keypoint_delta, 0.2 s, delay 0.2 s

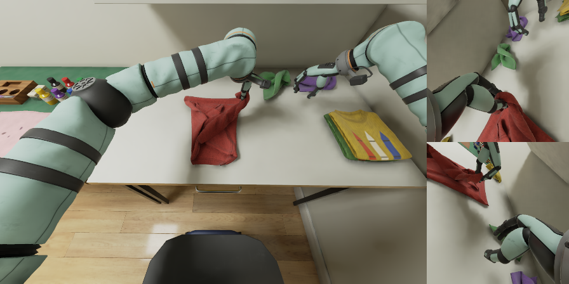R 315 330 414, 0 100 0, -72 0 69, 33, tips 13 16 104, 17 62 106, 3 62 105. L 106 335 405, 0 100 -1, -42 0 -91, 0, tips 14 -30 105, 18 -43 106, 3 -38 105. Base. Head 0 41. Camera 1222, 0 85 53, 100 0 0

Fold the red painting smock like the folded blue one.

R500500500497500503503500497t500500500i500500500m500501499 L477506505499500501501500500t506457471i496528482m502514491 B500500500 E500500
